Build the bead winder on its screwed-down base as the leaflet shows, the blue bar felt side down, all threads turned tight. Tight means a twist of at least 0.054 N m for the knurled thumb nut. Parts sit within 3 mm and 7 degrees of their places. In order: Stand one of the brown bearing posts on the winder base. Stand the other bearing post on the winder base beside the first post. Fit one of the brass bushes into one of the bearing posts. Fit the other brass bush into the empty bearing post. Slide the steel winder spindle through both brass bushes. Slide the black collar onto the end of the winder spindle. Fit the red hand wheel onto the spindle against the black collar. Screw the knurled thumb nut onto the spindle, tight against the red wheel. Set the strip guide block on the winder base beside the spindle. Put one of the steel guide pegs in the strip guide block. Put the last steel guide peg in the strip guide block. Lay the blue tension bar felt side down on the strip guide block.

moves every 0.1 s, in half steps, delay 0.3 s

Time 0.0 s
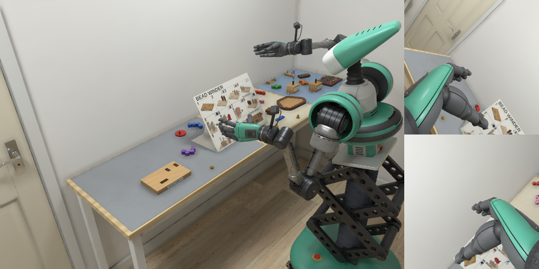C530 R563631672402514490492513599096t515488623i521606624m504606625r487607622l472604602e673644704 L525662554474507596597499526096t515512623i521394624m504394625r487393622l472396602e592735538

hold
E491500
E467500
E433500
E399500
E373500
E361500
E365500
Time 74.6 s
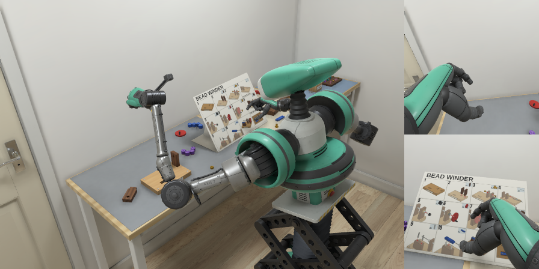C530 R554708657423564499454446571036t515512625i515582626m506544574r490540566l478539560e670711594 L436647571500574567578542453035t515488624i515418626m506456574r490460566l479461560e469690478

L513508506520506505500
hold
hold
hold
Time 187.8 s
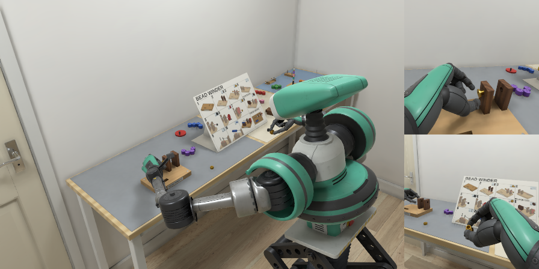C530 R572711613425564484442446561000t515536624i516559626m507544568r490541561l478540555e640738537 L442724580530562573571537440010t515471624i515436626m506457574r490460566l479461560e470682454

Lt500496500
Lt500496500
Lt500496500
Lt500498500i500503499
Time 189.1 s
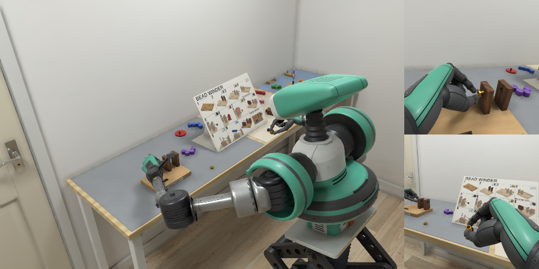C530 R572711613425564484442446561000t515536624i516559626m507544568r490541561l478540555e640738537 L442724580529561574572537441000t515463624i516444626m506457574r490460566l479461560e471683453

L505500504
L503500503
L506500502
L505498504
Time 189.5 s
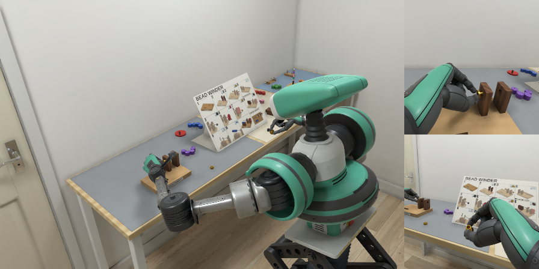C530 R572711613425564484442446561000t515536624i516559626m507544568r490541561l478540555e640738537 L443724581528560575574537443000t515462624i516444626m506457574r490460566l479461560e471685453

L505500504
hold
hold
hold
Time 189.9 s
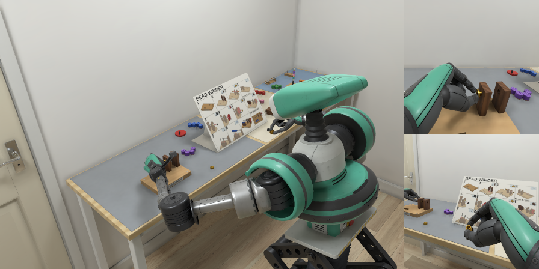C530 R572711613425564484441446561000t515536624i516559626m507544568r490541561l478540555e640738537 L444724582527560575574537444000t515462624i516444626m506457574r490460566l479461560e471685453

L501498503
L503498503
L505500504
L504500501
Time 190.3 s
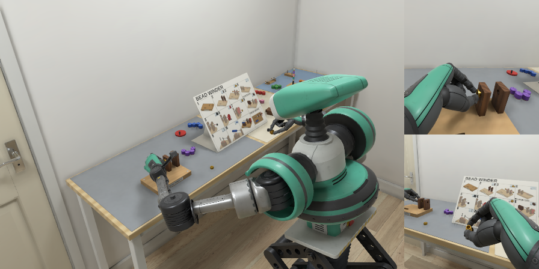C530 R572711613425564484442446561000t515536624i516559626m507544568r490541561l478540555e640738537 L444724582527560575574537443000t515462624i516444626m506457574r490460566l479461560e471685454

hold
hold
L501500503
hold
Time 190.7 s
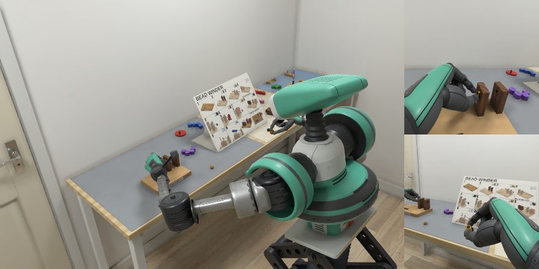C530 R572711613425564484442446561000t515536624i516559626m507544568r490541561l478540555e640738537 L445724583527560575574537443000t515462624i516444626m506457574r490460566l479461560e471685454

Lt501501501
hold
hold
L499500497
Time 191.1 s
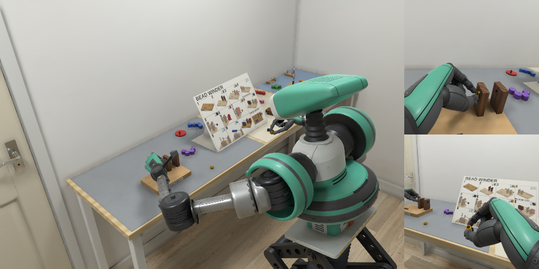C530 R572711612425564484441446561000t515536624i516559626m507544568r490541561l478540555e640738537 L445724583527560575574537443000t514462624i516444626m506457574r490460566l479461560e471685454

L496500494
L484498486t501502500
L475494475t500501500
L468470458503500499500
L473448442507502498500t500499500
